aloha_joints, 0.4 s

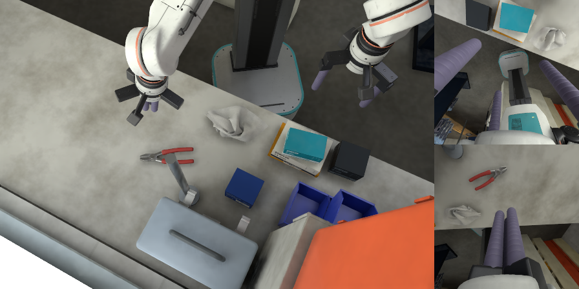R joints 148 -14 -39 97 40 -73 -38, 559 -462 280, -5 -21 -98, 35 -92 18, 8. L joints 148 4 42 82 3 -91 69, 589 1 342, 0 0 -100, 0 -100 0, 116. Torso joints 789. Camera 933 -335 1028, -32 3 -95, 12 99 -1
[2.588, 0.076, 0.728, 1.434, 0.048, -1.595, 1.201, 1.00, 2.587, -0.253, -0.678, 1.698, 0.703, -1.267, -0.667, 0.07, 0.789]

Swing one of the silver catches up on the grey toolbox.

[2.588, 0.077, 0.728, 1.432, 0.050, -1.597, 1.201, 1.00, 2.563, -0.222, -0.412, 1.646, 0.332, -1.111, -0.575, 0.00, 0.788]
